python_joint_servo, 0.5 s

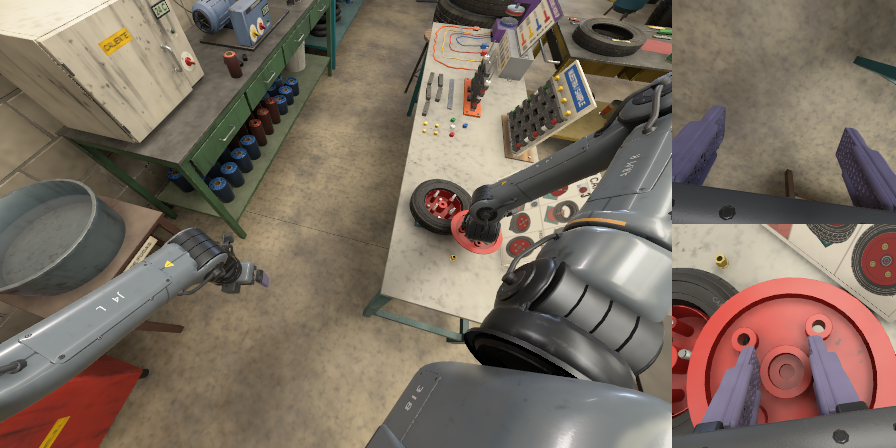R joints -2 108 -66 125 -43 -50 34, 93 -640 130, -10 -63 -77, -99 15 1, 42. L joints 103 2 -130 85 -49 17 -50, 501 16 160, 0 -4 -100, -71 -71 3, 94. Torso joints 504. Base. Camera 205 -46 818, 33 -34 -88, -72 -69 0
right.servo_j([-0.042, 1.889, -1.152, 2.178, -0.752, -0.869, 0.598])
right.gripper.move(0.042)
left.servo_j([1.804, 0.038, -2.276, 1.486, -0.853, 0.290, -0.880])
left.gripper.move(0.094)
torso.move(0.504)
base.move(0.000, 0.000, 0.000)

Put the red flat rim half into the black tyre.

right.servo_j([-0.098, 1.950, -1.127, 2.060, -0.255, -0.781, -0.091])
right.gripper.move(0.032)
left.servo_j([1.804, 0.037, -2.276, 1.485, -0.853, 0.291, -0.880])
